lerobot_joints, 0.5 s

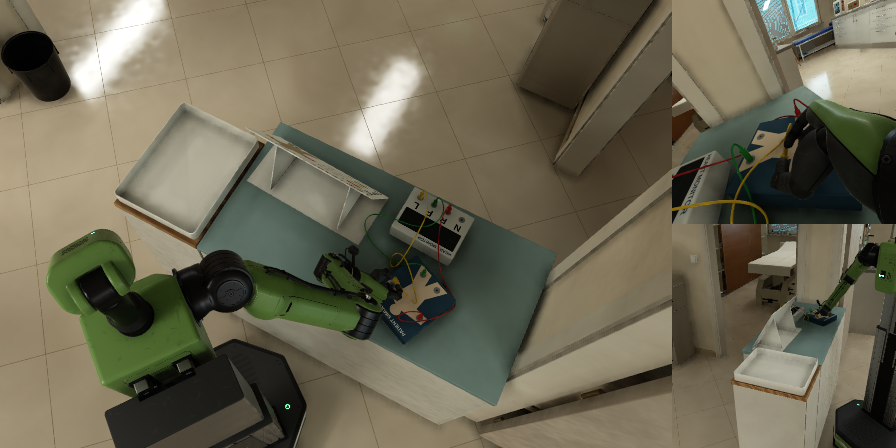R joints -42 45 89 -95 -149, 29 -608 911, 6 -82 -58, -100 -8 1, 8, tips 18 31 106, 18 64 108, 7 44 68, -11 42 60. Torso joints 874. Base. Camera -320 -176 2526, 33 -20 -92, -45 -89 3
{"j1.pos": -42.3, "j2.pos": 44.6, "j3.pos": 88.9, "j4.pos": -94.9, "j5.pos": -149.1, "grip.pos": 8, "thumb_x.pos": 18.0, "thumb_y.pos": 30.6, "thumb_z.pos": 106.2, "index_x.pos": 18.0, "index_y.pos": 63.6, "index_z.pos": 107.9, "middle_x.pos": 6.7, "middle_y.pos": 43.5, "middle_z.pos": 67.7, "ring_x.pos": -10.5, "ring_y.pos": 41.6, "ring_z.pos": 59.9, "t1.pos": 874.4, "forward.pos": 0.0, "left.pos": 0.0, "turn_left.pos": 0.0}

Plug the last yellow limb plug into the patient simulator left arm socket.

{"j1.pos": -42.8, "j2.pos": 45.3, "j3.pos": 88.4, "j4.pos": -93.7, "j5.pos": -149.2, "grip.pos": 8, "thumb_x.pos": 18.0, "thumb_y.pos": 30.5, "thumb_z.pos": 106.2, "index_x.pos": 18.0, "index_y.pos": 63.6, "index_z.pos": 107.8, "middle_x.pos": 5.7, "middle_y.pos": 43.4, "middle_z.pos": 73.9, "ring_x.pos": -10.3, "ring_y.pos": 39.9, "ring_z.pos": 65.8, "t1.pos": 874.4, "forward.pos": 0.0, "left.pos": 0.0, "turn_left.pos": 0.0}
